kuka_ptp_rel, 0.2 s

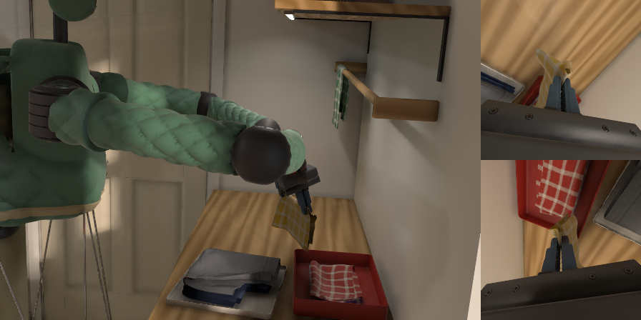R joints 88 43 -99 115 66 -74 -25, 757 -121 1007, 33 4 -94, -92 -18 -34, 5. L joints 79 36 -88 115 60 -88 0, 733 50 1007, 33 3 -94, 93 18 33, 4. Torso joints 753. Base. Camera 250 -1641 1529, 19 95 -23, 98 -18 5

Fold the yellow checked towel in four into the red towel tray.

R: PTP_REL {A1 -0.47, A2 3.53, A3 0.09, A4 2.08, A5 -2.73, A6 -0.35, A7 4.48}
R: GRIP(6.5)
L: PTP_REL {A1 0.47, A2 -3.17, A3 -1.00, A4 -1.63, A5 -2.14, A6 1.30, A7 -3.31}
L: GRIP(6.4)
SET_torso({t1 1.0})
